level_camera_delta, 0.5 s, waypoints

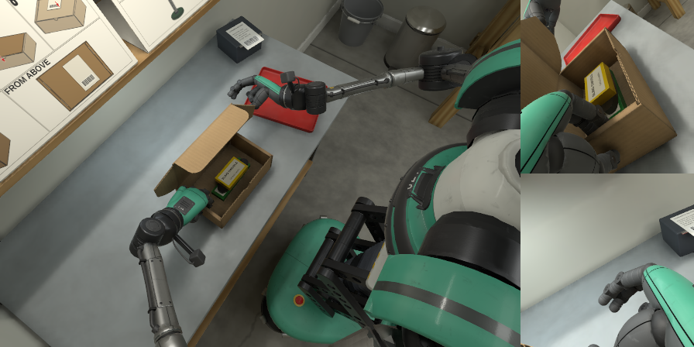R -34 672 537, -81 53 -24, -28 0 96, 45, tips 15 17 124, 24 77 126, 6 77 125, -10 40 66, -21 39 60. L -120 769 260, 2 98 20, -53 18 -83, 3, tips 15 -41 123, 25 -59 124, 5 -60 124, -10 -43 56, -22 -42 51. Base. Camera 814, 4 90 43, 100 -5 0

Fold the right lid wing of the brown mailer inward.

R496504472501485496507t501494500i500502500m500502500r500500500l500500500 L501512500499500500497t505469484i497515494m500514493r500500500l500500500 B500500500
